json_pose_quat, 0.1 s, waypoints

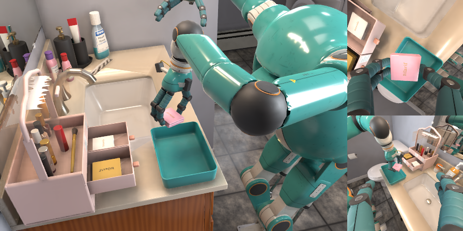R 371 -160 313, 49 73 -49, 85 -51 9, 126, tips 0 -75 146, 12 74 147, -12 74 147. L 463 79 127, 24 -2 -97, -83 -52 -19, 56, tips 0 36 145, 12 -36 146, -12 -36 146. Camera 573 783 642, -14 -80 -59, -98 20 -5
{"right": {"position": [0.371, -0.160, 0.313], "rotation": [0.216, -0.739, -0.444, -0.459], "gripper": 0.126, "thumb": [0.000, -0.075, 0.146], "index": [0.012, 0.074, 0.147], "middle": [-0.012, 0.074, 0.147]}, "left": {"position": [0.463, 0.079, 0.127], "rotation": [0.050, -0.865, 0.488, -0.110], "gripper": 0.056, "thumb": [0.000, 0.036, 0.145], "index": [0.012, -0.036, 0.146], "middle": [-0.012, -0.036, 0.146]}}

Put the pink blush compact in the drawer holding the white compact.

{"left": {"position": [0.516, 0.082, 0.144], "rotation": [0.082, -0.941, 0.303, -0.126], "gripper": 0.041, "thumb": [0.000, 0.027, 0.144], "index": [0.012, -0.030, 0.146], "middle": [-0.012, -0.029, 0.145]}}
